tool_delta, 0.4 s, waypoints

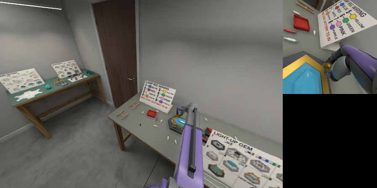R 400 766 707, -1 100 0, -34 0 94, 18, tips 14 30 122, 23 62 123, 7 64 123, -8 30 71, -17 30 63. Base. Camera 1703, 0 57 82, 100 0 0

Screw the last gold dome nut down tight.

R501500500500499602484t503513496i499494498m500493498r500499494l501500496 B500500500
